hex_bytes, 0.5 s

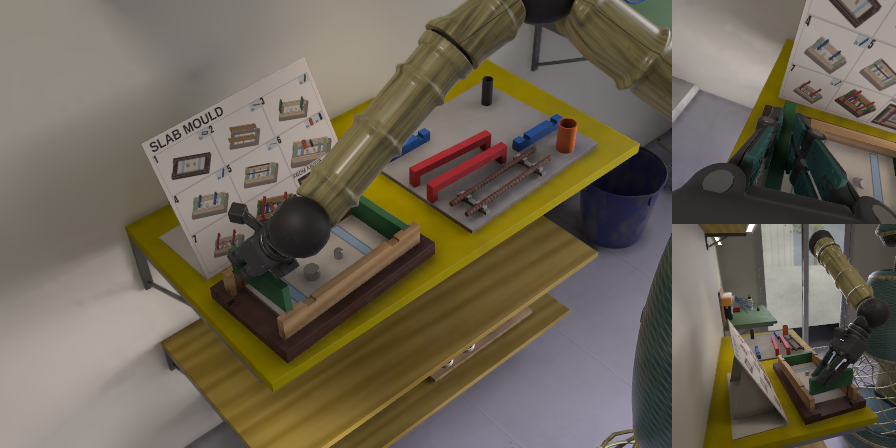R -213 1024 1028, -45 75 48, 73 0 68, 14. Base. Camera 1141, -5 68 73, 100 7 0

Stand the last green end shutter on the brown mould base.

7F8801847800800800FFF800800800
